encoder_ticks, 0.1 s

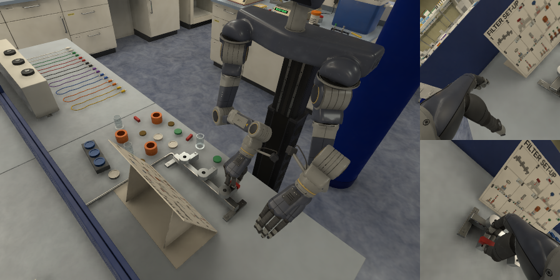R joints -33 12 -35 100 -29 -96 65, 334 72 66, 0 0 -100, 100 -6 0, 9, tips 15 32 124, 24 55 125, 6 56 124, -10 43 56, -22 42 51. L joints 42 29 -17 115 33 -108 -20, 443 299 217, 0 0 -100, -96 28 0, 96, tips 15 12 123, 21 -106 124, 4 -106 125, -13 -107 122, -28 -104 102. Torso joints 690. Base. Camera 878 426 895, -54 -50 -68, -71 70 4
1675,2180,1651,3190,1724,957,2783,9,15,32,124,24,55,125,6,56,124,-10,43,56,-22,42,51,2529,2377,1850,3352,2426,818,1816,96,15,12,123,21,-106,124,4,-106,125,-13,-107,122,-28,-104,102,690,0,0,2048

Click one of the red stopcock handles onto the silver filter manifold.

1676,2179,1652,3187,1726,960,2782,0,16,43,121,23,48,122,5,51,122,-10,43,56,-22,42,51,2529,2377,1850,3350,2426,819,1816,96,15,12,123,21,-106,124,4,-106,125,-13,-107,122,-28,-104,102,689,0,0,2048
